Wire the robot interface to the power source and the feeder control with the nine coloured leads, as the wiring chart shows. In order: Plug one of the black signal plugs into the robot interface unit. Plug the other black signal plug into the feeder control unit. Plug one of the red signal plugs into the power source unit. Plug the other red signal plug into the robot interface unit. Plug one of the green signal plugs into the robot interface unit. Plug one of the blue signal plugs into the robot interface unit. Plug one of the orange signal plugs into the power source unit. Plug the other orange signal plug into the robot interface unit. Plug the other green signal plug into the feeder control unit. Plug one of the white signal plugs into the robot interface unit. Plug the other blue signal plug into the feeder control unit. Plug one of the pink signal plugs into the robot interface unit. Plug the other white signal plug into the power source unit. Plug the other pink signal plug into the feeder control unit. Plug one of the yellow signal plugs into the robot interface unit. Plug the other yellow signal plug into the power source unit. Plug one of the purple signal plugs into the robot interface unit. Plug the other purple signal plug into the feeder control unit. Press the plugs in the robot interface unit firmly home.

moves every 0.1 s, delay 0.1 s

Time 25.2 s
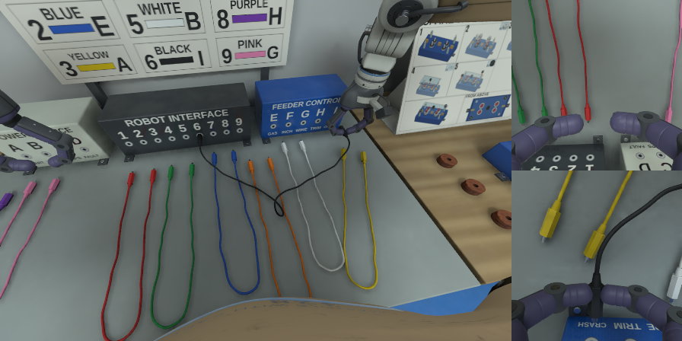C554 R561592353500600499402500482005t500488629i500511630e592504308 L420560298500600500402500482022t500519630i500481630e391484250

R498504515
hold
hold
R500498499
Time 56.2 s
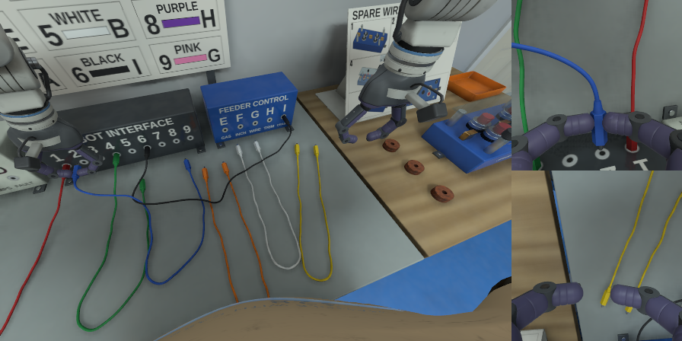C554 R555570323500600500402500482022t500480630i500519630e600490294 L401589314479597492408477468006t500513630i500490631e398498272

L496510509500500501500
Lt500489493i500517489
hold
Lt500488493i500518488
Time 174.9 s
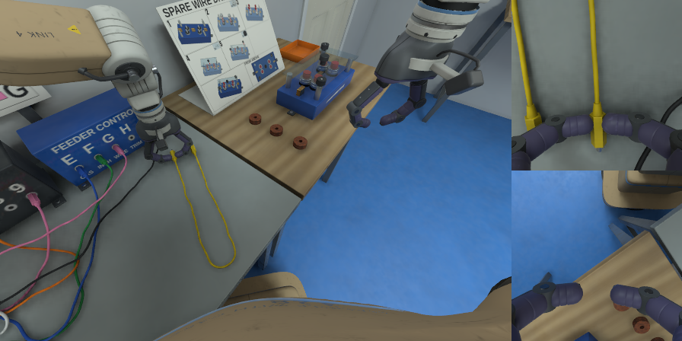C554 R556560322500600500402500482022t500480629i500519630e598483287 L445603339500600500411500455006t500512629i500490629e425514289

L499470498500501500500t500485491i500523485
L498457497500502500500t500485490i500524484
L495454493500503500500t500484489i500524482
L481466482500504500500
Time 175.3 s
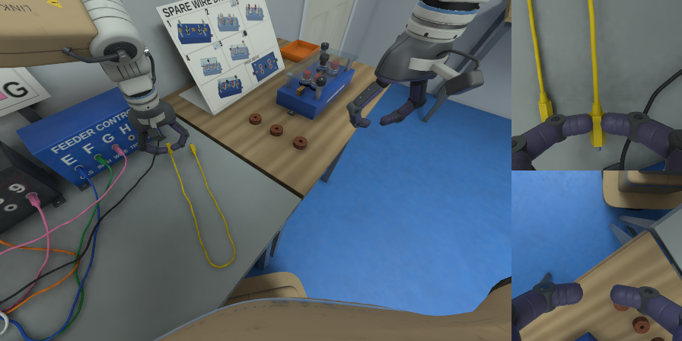C554 R556560322500600500402500482022t500480629i500519630e598483287 L445593339500600500410500457005t500512630i500489630e426508287

L467484470500504500500t500483488i500525480
L459495464499504500500
L459499464499504500500t500483487i500527479
L459499463499505500500
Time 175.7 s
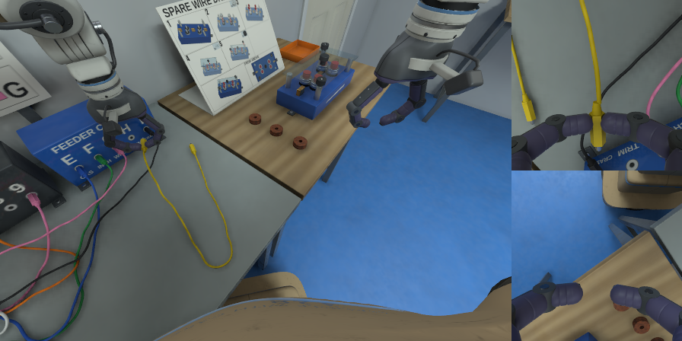C554 R556559322500600500402500482022t500480629i500519630e598483287 L434584329500600501408500462005t500511630i500489630e411499279

L460499463499505500500e460494472
L465499468499503500500e469495474
L471499474
L483500484
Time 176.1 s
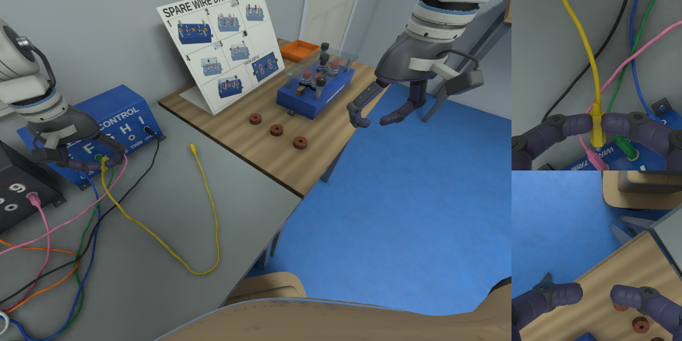C554 R556559322500600500402500482022t500480629i500519630e599483287 L418584315500600501405500468005t500512630i500489630e394497268

L494499493
hold
hold
hold
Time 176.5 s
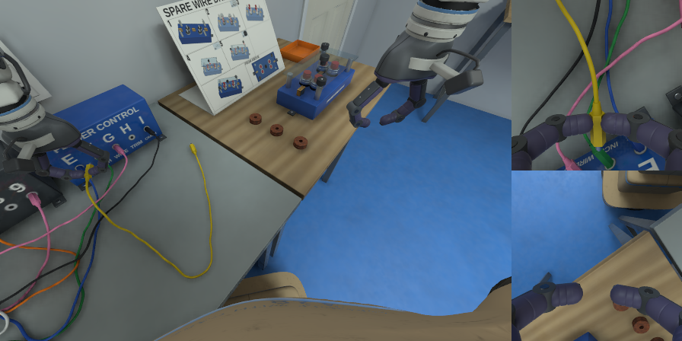C554 R556559323500600500402500482022t500480629i500519630e599483287 L414584311500600500405500467005t500512630i500489630e390497264

hold
hold
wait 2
B498503504
B492511517
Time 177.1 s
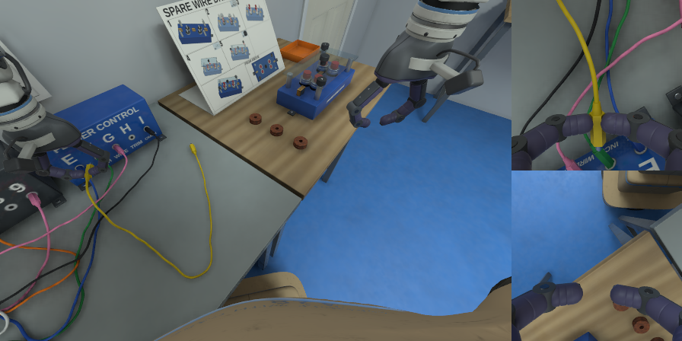C554 R556559322500600500402500482022t500480629i500519630e599483287 L414584311500600500405500467005t500512630i500489630e390497264

B484523534
B477534550
R496497496 B472540559
B470542563
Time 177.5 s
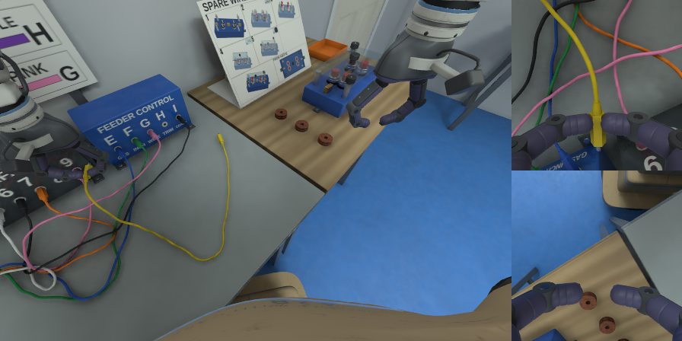C554 R555559322500600500402500482022t500480629i500519630e601483286 L413584311500600500405500467005t500512630i500489630e392497267

B472539560
B478532549
B485523534
L503499501 B494510516
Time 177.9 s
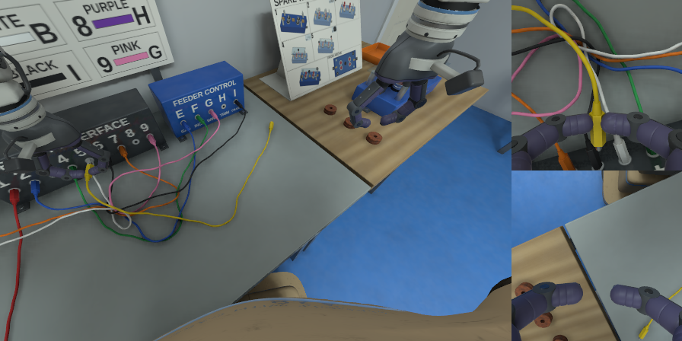C553 R556559323501600500402501482022t500480629i500519630e601483288 L414584312500600500405500467005t500512630i500489630e392497267

B503499515
B513491528
B522485545
B529481557
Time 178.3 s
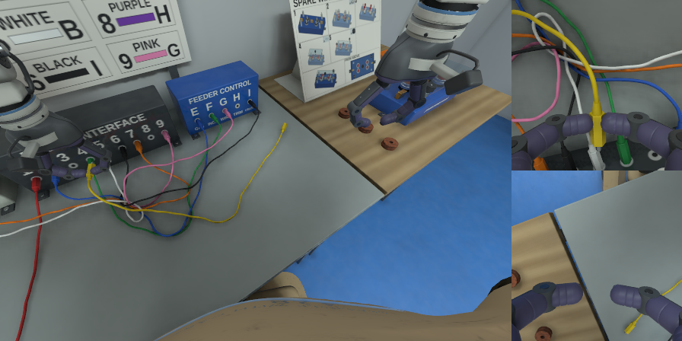C553 R556560323500600500402500482022t500480630i500519630e599483285 L414584312500600500405500468005t500512630i500489630e390497266

B531480563
B530481561
B525483552
B518488537
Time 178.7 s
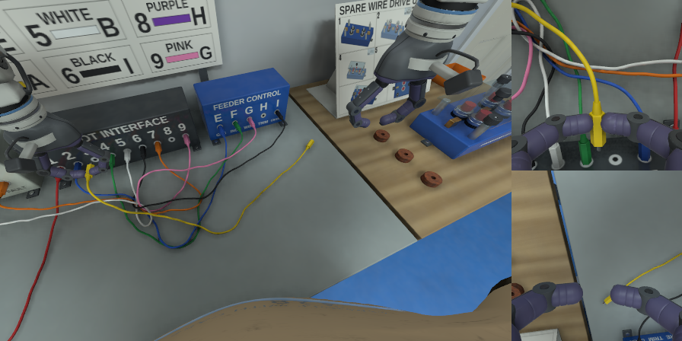C554 R556560322500600500402500482022t500480629i500519630e599483284 L414584311500600500405500467005t500512630i500489630e390497265

B509494519
hold
hold
hold
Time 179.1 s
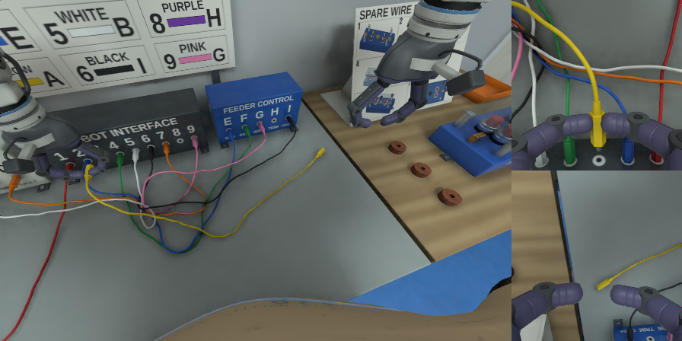C554 R556559322500600500402500482022t500480629i500519630e599483287 L414584311500600500405500467005t500512630i500489630e390497264

hold
L500509503
L499518506
L495520515500501500500e502519517
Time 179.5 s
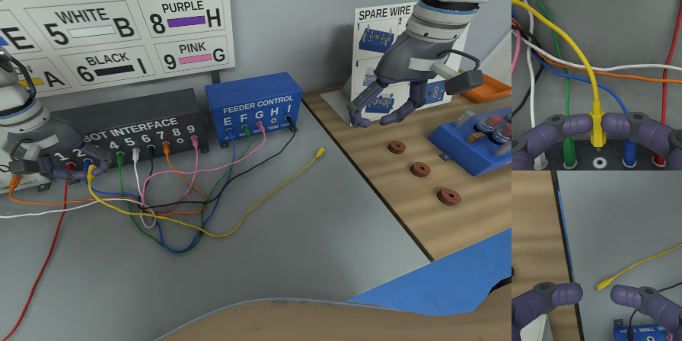C554 R556559322500600500402500482022t500480629i500519630e599483287 L414587312500600500405500467005t500512630i500489630e390498265

L493515521e505519518
L493509519
L495505514
hold
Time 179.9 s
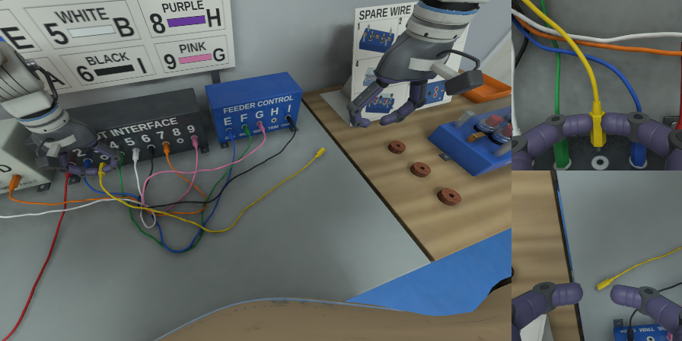C554 R556559322500600500402500482022t500480629i500519630e599483287 L411593320500600499405500468005t500512630i500489630e392504271

L500499501
hold
L500499499501500500500
L500499499
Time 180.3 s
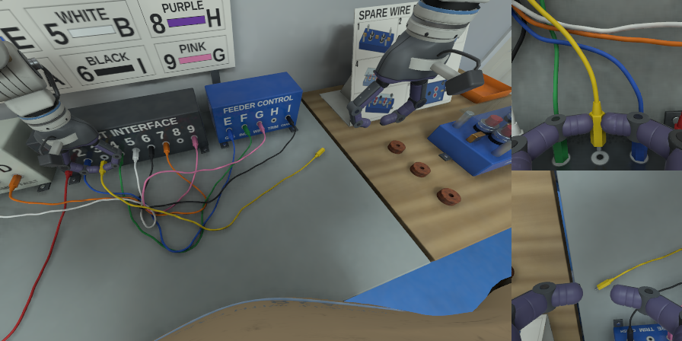C554 R556559322500600500402500482022t500480629i500519630e599483287 L411593321500600500405500468005t500512630i500489630e393505272

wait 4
L499499498
hold
hold
hold
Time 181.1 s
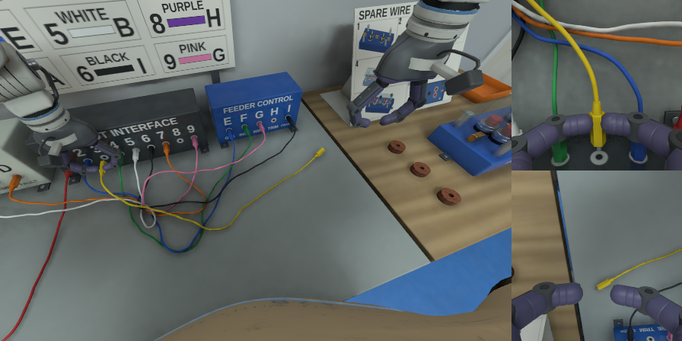C554 R556559322500600500402500482022t500480629i500519630e599483287 L410593321500600500405500468005t500511630i500489630e392505272

L499499501
L499498504
L498498506
L498499507
L497499508
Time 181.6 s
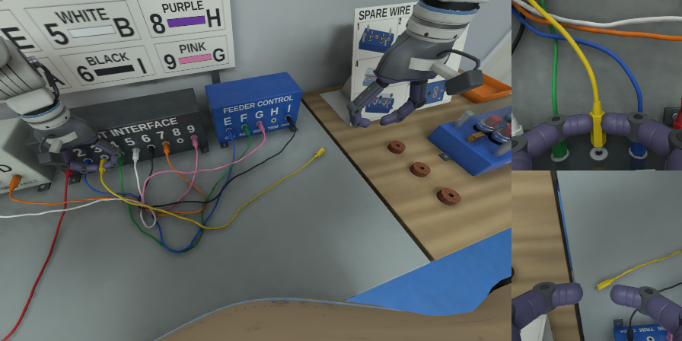C554 R556559322500600500402500482022t500480629i500519630e599483287 L410593323500600500405500468005t500512630i500490630e393505273

L497499507
L497498508
L497498509
hold
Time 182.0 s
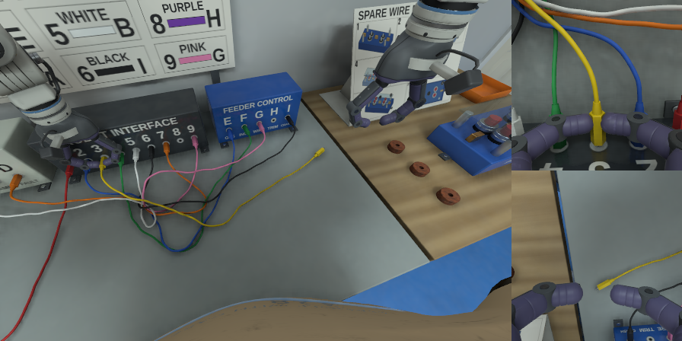C553 R556559323500600500402500482022t500480629i500519630e598483288 L409593325500600499405500468005t500512630i500490631e395506275

hold
hold
R497506504500507500500 L499499502t500486490i500521485
R495513509500514500500 L500499500t500495497i500508496
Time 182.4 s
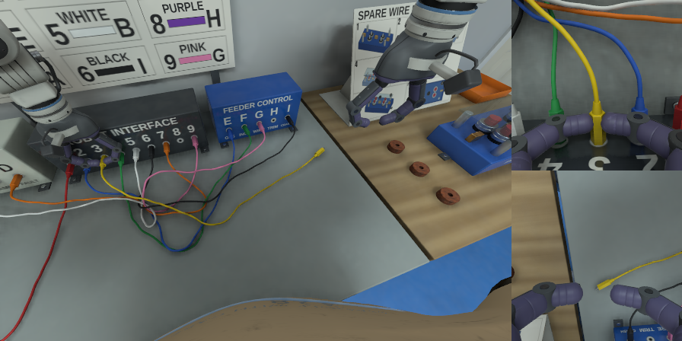C553 R556559323500600500402500482022t500480629i500519630e598483288 L409593326500600499405500468005t500512630i500490631e395506276

R494517512500518500500 L500499499t500501500i500499500
R494517511501518500500 L500496498t500503500i500497500
R493517510501518500500 L501486494t500505500i500495500
R494516510501518500500 L504474487t500508500i500491500
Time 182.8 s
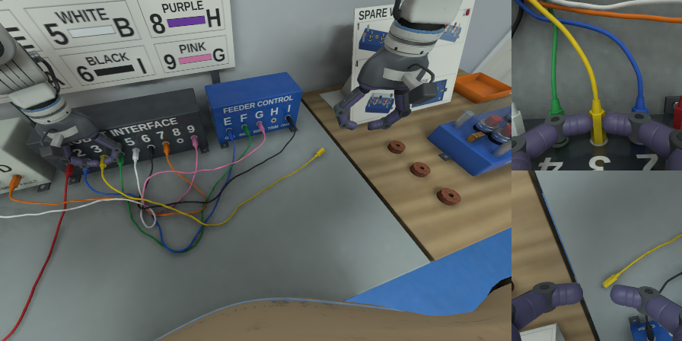C554 R554566327500600500400500505022t500480629i500519630e596487293 L409592325500600500405500468008t500513630i500488631e395505274

R494517510500518500500 L509465476500502500500t500505500i500493500
R494517510500518501500 L513464469499504500500i500496500
R494517511501518501500 L514464465499505500500e496477477
R494517511501518500500 L515465464499505500500e499474474
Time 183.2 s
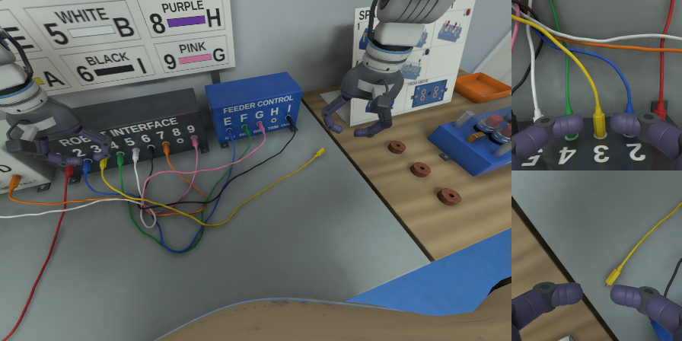C554 R551574332500600499405501530022t500480629i500519630e593491299 L412580317500600501404500471022t500520630i500481631e392498267

R494516511501517500500 L515465464499505500500e502473473
R494517511501517500500 L515466465499506500500e502477475
R494517511501518500500 L514469469499506499500e502483479
R494517511501518500500 L511475475499504499500
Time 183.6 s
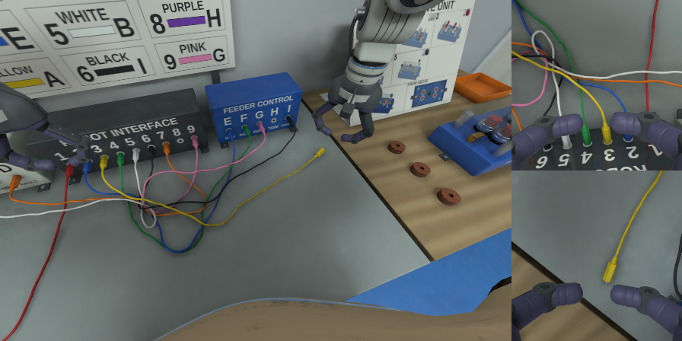C554 R548582337500600500416501554022t500480629i500519630e589496304 L418566303499600501402500478022t500520630i500481631e391487255

R494519511500515500500 L506485485
R495519510500510501500 L503494494499501500500
R497512506501505501500
hold
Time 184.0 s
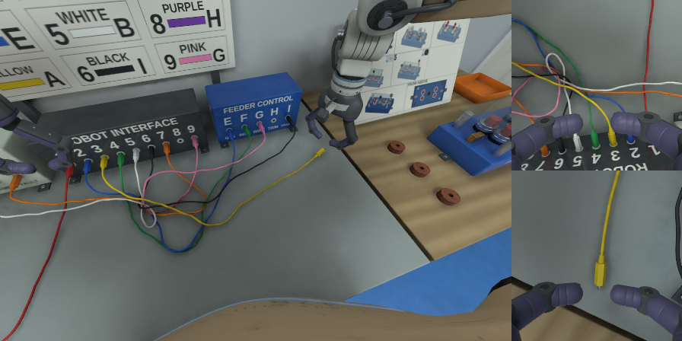C554 R546590342500600499429501570022t500480629i500519630e585502309 L421560297500600501402500482022t500520630i500481631e391484250

R501499498
L500498498
R500501499500500500500
R500514499e495506504
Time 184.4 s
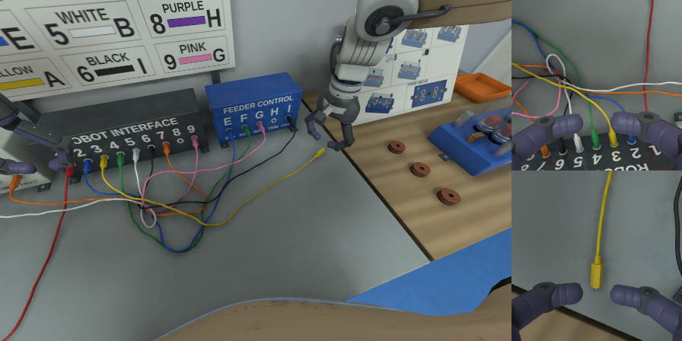C554 R546591343500600500430500571022t500480629i500519630e586503309 L421560297500600500402500482022t500520630i500481631e391484250

R500527498500501500500
R501530498
R501522499
R500512499
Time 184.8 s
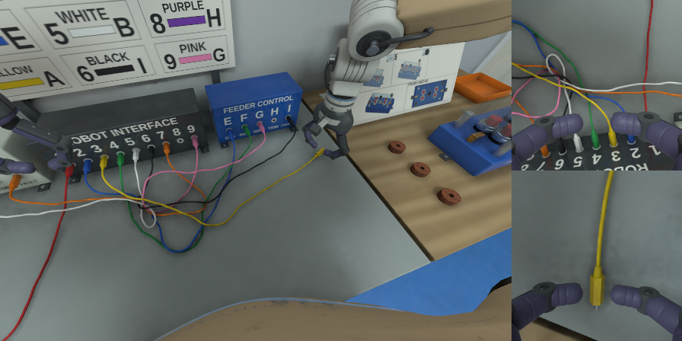C554 R545600342500600500431500572022t500480629i500519630e585507311 L421559297500600500402500482022t500520630i500481631e391484250

R500504499
hold
hold
R501498499
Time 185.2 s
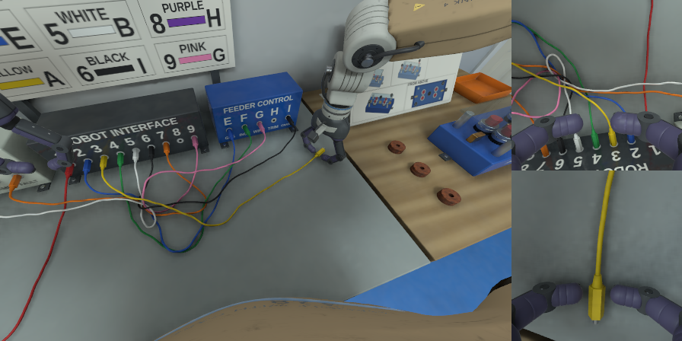C554 R545604342500600500431500572022t500480629i500519630e585510312 L421559296500600500402500482022t500520630i500481631e391484250

hold
hold
R501498500
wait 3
Rt500505501i500496501
hold
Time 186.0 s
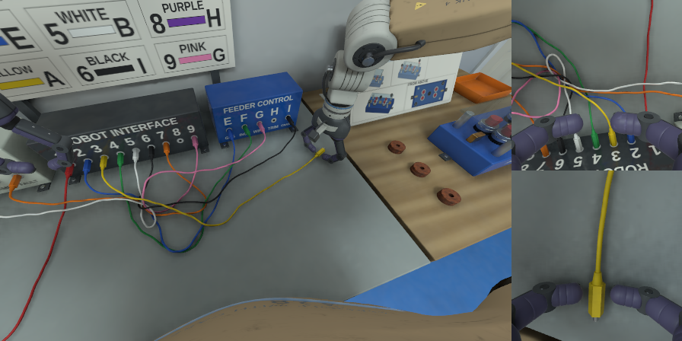C554 R546603343500600500431500572022t500480629i500519630e585510312 L421559296500600500402500482022t500520630i500481631e391484250

Rt500505500i500495500
Rt500503500i500495500
Rt500503500i500495500
Rt500503500i500495500
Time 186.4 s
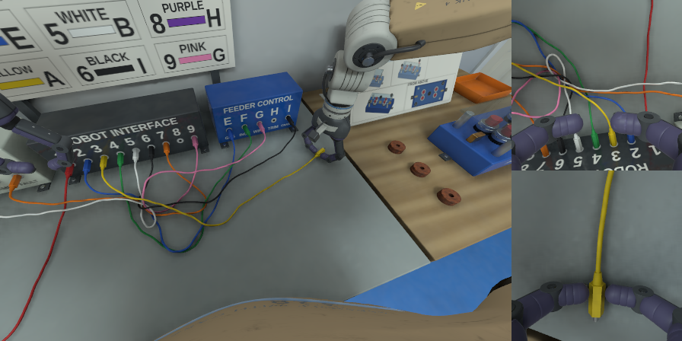C554 R546603343500600500431500572012t500486630i500514631e585510312 L421559296500600500402500482022t500520630i500481631e391484250

Rt500502498i500495497
R500499499t500508493i500484489
Rt500513490i500478484
Rt500510494i500484490
R500492499t500512493i500482489
R500479499i500481489
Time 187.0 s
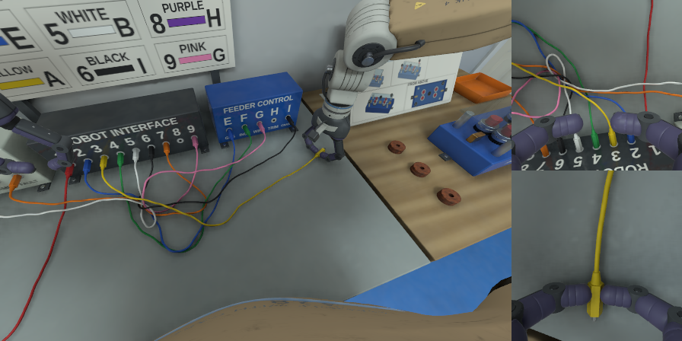C554 R546603343500600500431500572006t500488629i500510629e585510312 L421559297500600500402500482022t500520630i500481631e391484250

R501465499498498498500t500513492i500480487
R501455498495494495500
R504459493494493494500t500514491i500479485
R511473484496495495500e495481490
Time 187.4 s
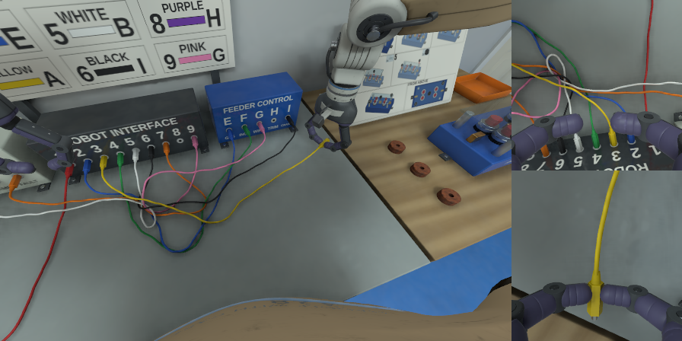C554 R546591343503600497428504569006t500488629i500510630e582503310 L421559296500600500402500482022t500520630i500481631e391484250

R514488483t500515490i500477484
hold
R503499497t500516489i500476482
hold
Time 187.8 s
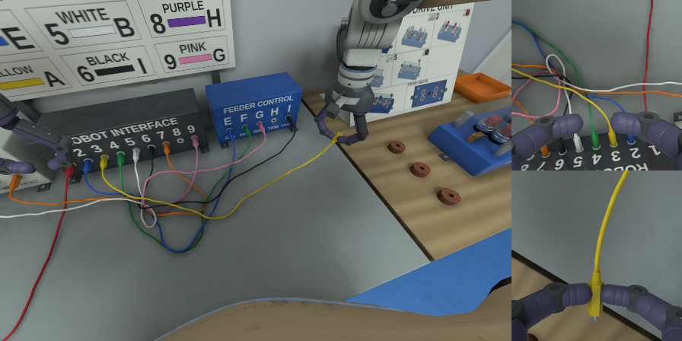C554 R550584338507600494425509566006t500488629i500510630e584497306 L421559297500600500402500482022t500520630i500481631e391484250

Rt500516488i500475480
hold
R501499498
hold
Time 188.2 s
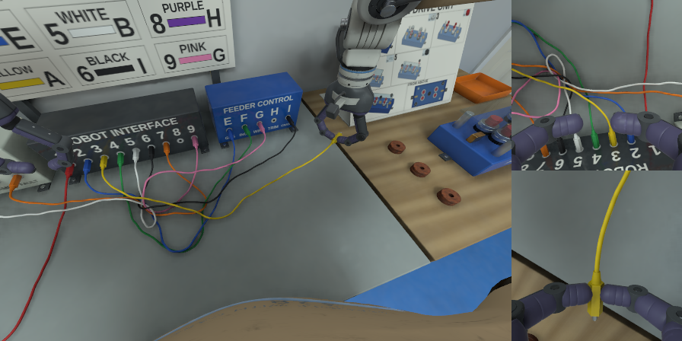C554 R550584338507600494425510566006t500488629i500510630e583497306 L421559297500600500402500482022t500520630i500481631e391484250

hold
hold
B500502504
B500508514
B500517528
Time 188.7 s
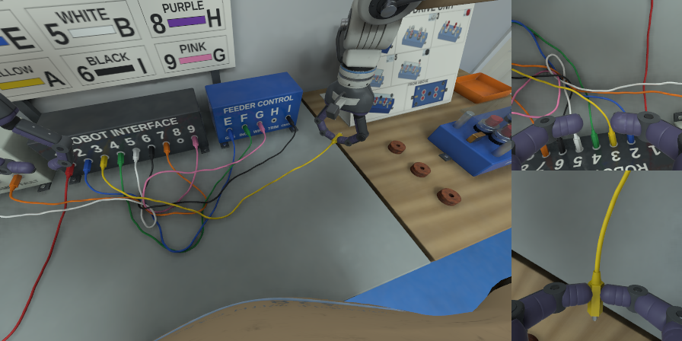C554 R550584337507600494425510566006t500488629i500510630e583497306 L421559297500600500402500482022t500520630i500481631e391484250

B499527542
B497535554
B497542565
B497545571
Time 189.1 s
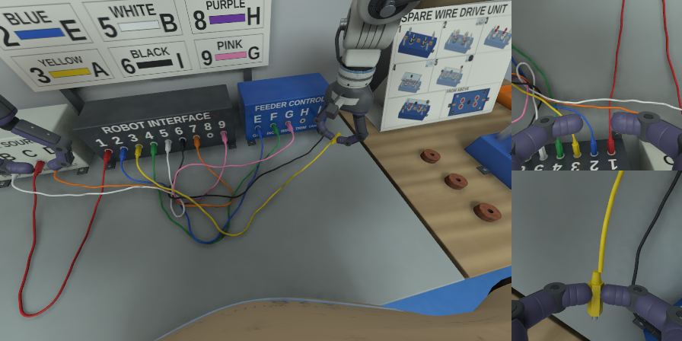C554 R549584337507600493425510566006t500488629i500510630e582497306 L420559296500600500402500482022t500520630i500481631e390484249

B496549577
B495548575
B496546572
R501499498500500500500 B497543567
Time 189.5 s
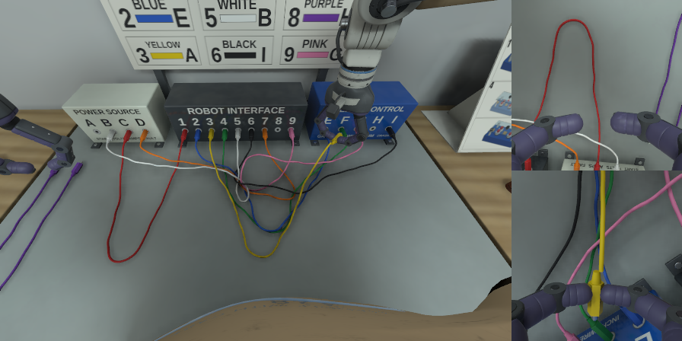C554 R550584337508599493425510566006t500488629i500510630e584497306 L421560296500600500402500482022t500520630i500481631e392484249

B497536558
B498529546
B499520532
B500512518
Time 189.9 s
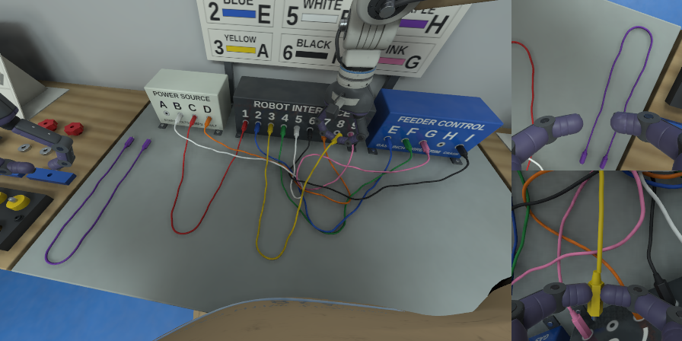C554 R550584337508599493425511566006t500488629i500510630e584497306 L421560296500600500402500482022t500520630i500481631e392484250

B501506510
B504509515
B509517528
B513525543
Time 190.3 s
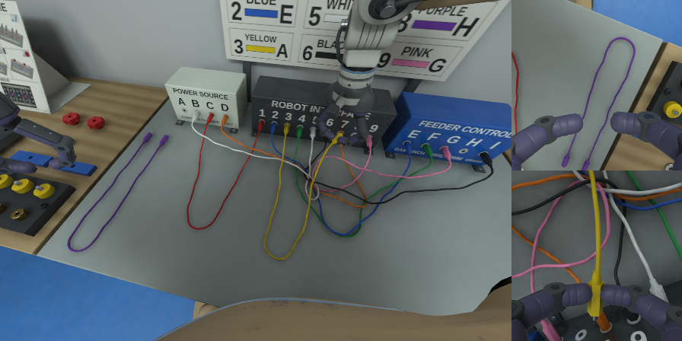C554 R550584338507600493425510566006t500488629i500510630e582498307 L421559297500600500402500482022t500520630i500481631e390484250

R496498499 B516532556
B518538565
B520542572
L500499498 B521544575
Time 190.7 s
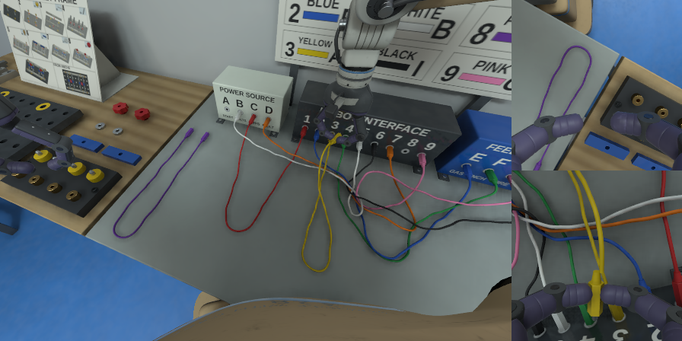C554 R550584337508599493425510566006t500488629i500510630e583497306 L421559297500600500402500482022t500520630i500481631e391484249

B521545577
B520542571
B518538564
B516532555
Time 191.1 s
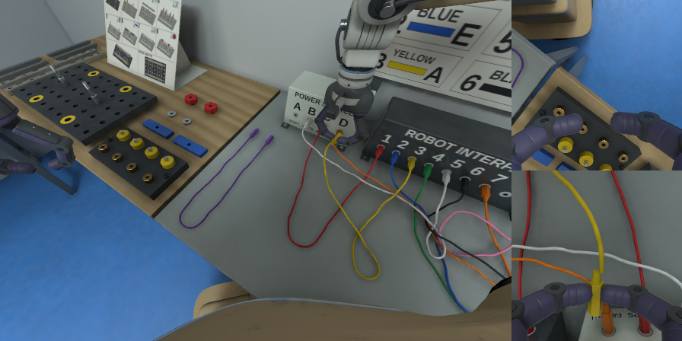C554 R550584337508599493425510566006t500488629i500510630e584497306 L421560296500600500402500482022t500520630i500481631e392484249

B512524542
B508516528
B503507512
hold
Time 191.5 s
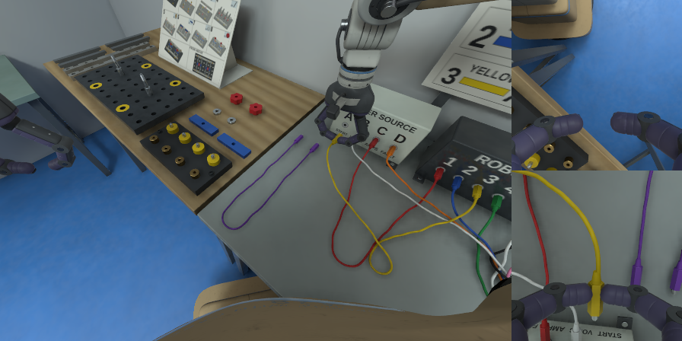C554 R551584337508599493425511566006t500488629i500510630e585497306 L422560296500600500402500482022t500520630i500481631e392484249

hold
hold
hold
hold
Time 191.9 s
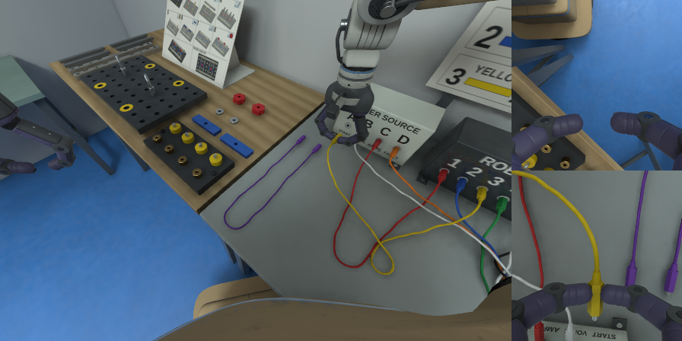C554 R550584337508599493425510566006t500488629i500510630e583497306 L421559297500600500402500482022t500520630i500481631e391484250

hold
hold
R507506511
R513513523
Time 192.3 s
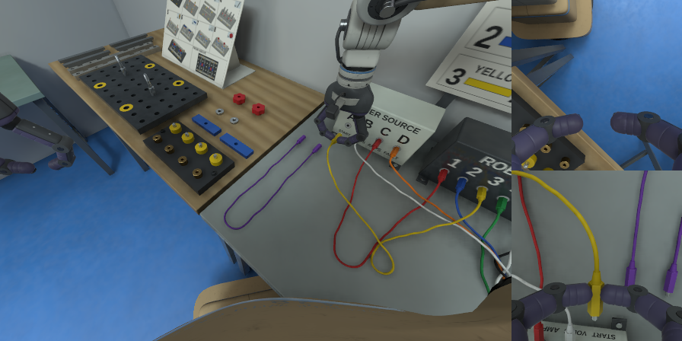C554 R550584337508599493425510566006t500488629i500510630e583497306 L421560297500600500402500482022t500520630i500481631e391484250

R519517530t500517488i500474479
R523516530
R521512524
R516507517
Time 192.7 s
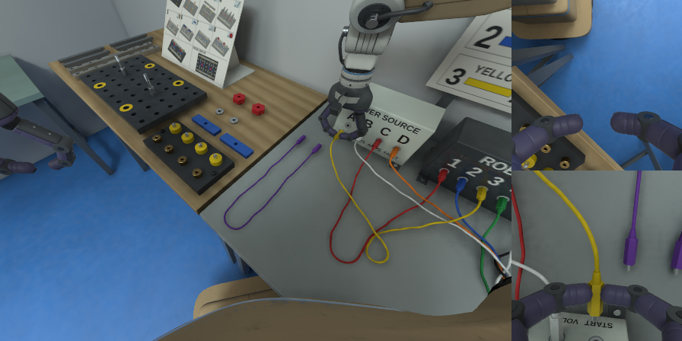C554 R557591349508599493425511566006t500488629i500511630e581503310 L421560297500600500402500482022t500520630i500481631e391484250

R507502507
R503500502
hold
hold
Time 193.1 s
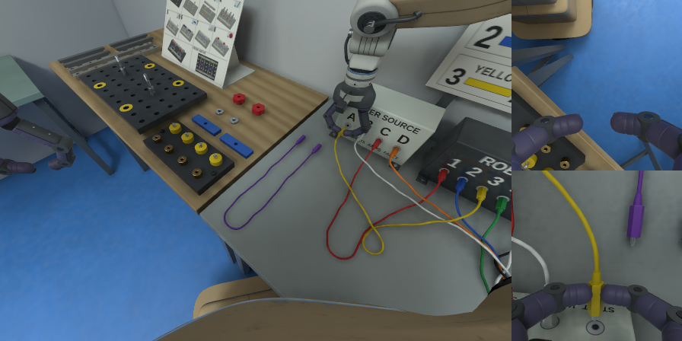C554 R561593354508599493425510566006t500488629i500511630e581506311 L421560296500600500402500482022t500520630i500481631e391484250

hold
hold
R499498498
hold
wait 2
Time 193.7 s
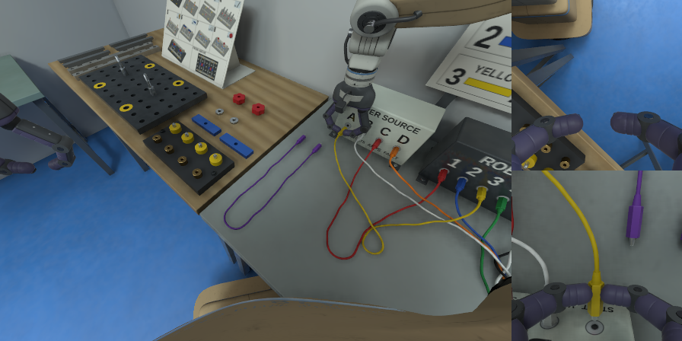C554 R561593353508599493425510566006t500488629i500511630e581505311 L421560296500600500402500482022t500520630i500481631e391484250

R502499501
R504500504
R506500506
R507499507
R508498507
